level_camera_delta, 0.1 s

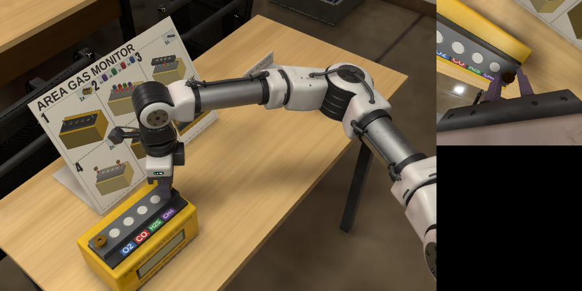R -136 785 626, -1 100 0, -2 0 100, 31. Base. Camera 925, -3 73 68, 100 4 0

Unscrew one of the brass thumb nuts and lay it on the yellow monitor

R500500499499549500500 B500500500
